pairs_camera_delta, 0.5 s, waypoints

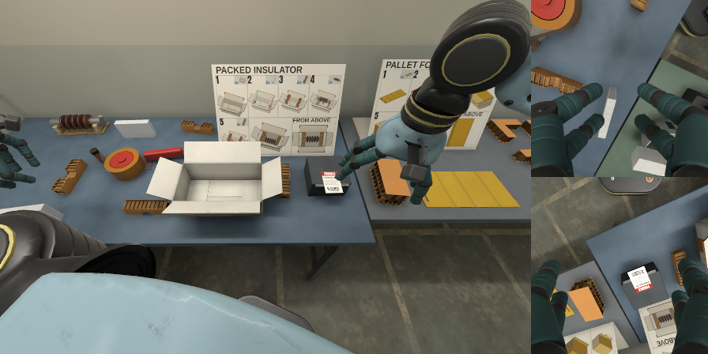R 208 3 384, 0 59 81, -92 -31 22, 112, tips 19 -66 131, 19 66 131, -19 66 131, -19 -66 131. L -548 -10 466, 1 59 81, 40 74 -54, 33, tips 19 25 131, 19 -24 130, -19 -24 130, -19 24 130. Base. Head 23 54. Camera 1406, 0 -58 -81

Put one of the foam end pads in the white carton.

R: position x=+0 y=+0 z=+0 | L: position x=-115 y=+60 z=+44 rotation rx=+0.2 ry=+7.2 rz=+11.0 grip=+3 thumb thumb_x=+0 thumb_y=+1 thumb_z=+0 index index_x=+0 index_y=-2 index_z=+0 middle middle_x=+0 middle_y=-2 middle_z=+0 ring ring_x=+0 ring_y=+2 ring_z=+0
